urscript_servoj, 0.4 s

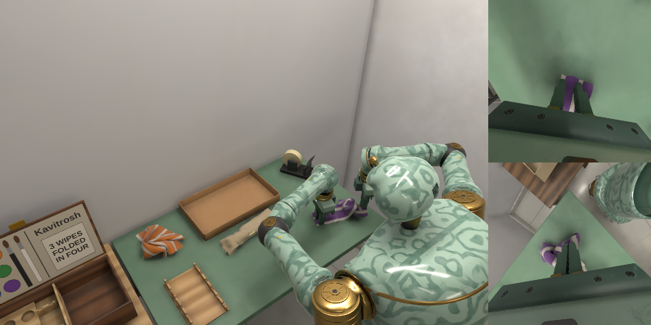R joints 89 58 -71 132 130 -124 59, 412 -232 74, 0 0 -100, -82 57 0, 2. L joints 91 -6 -83 76 113 -115 10, 489 -98 14, 0 -1 -100, 95 -31 0, 18. Torso joints 200. Base. Camera -165 651 1087, 64 -42 -64, -58 -82 -4
servoj([1.5541, 1.0183, -1.2379, 2.2961, 2.2763, -2.1562, 1.0350]) # right
rq_move(251) # right
servoj([1.5913, -0.0998, -1.4517, 1.3199, 1.9740, -2.0089, 0.1708]) # left
rq_move(214) # left
set_torso([0.200])
set_base([0.000, 0.000, 0.0000])

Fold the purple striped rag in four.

servoj([1.5549, 1.0182, -1.2375, 2.2952, 2.2773, -2.1567, 1.0335]) # right
rq_move(255) # right
servoj([1.5863, -0.1060, -1.4482, 1.2982, 1.9670, -2.0059, 0.1526]) # left
rq_move(231) # left
